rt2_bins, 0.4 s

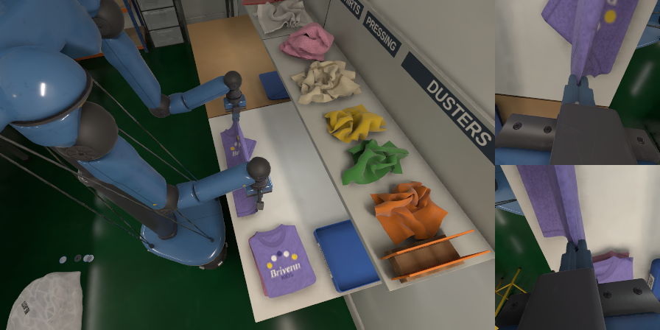R 430 -216 129, -1 1 -100, 100 -1 -1, 5. L 433 209 130, -1 1 -100, -100 0 1, 4. Base. Camera 331 -576 1002, 9 50 -86, 97 -23 -3

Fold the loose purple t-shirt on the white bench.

0 147 128 108 128 141 128 236 148 128 108 128 142 128 255 128 128 128
